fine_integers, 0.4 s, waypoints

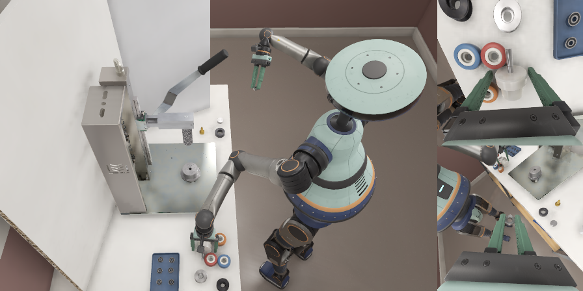R 490 -112 1137, -37 67 -64, 91 13 -39, 20. L 201 519 872, -7 9 -99, 77 64 0, 79. Camera -199 903 2372, 39 -43 -81, -73 -68 2
48990,-11215,113679,-16394,-15931,-2819,2018,20097,51938,87182,-12974,-27505,-797,7923

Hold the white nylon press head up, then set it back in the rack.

48990,-11224,113682,-16393,-15929,-2820,0,20141,51916,87206,-12977,-27500,-804,5041
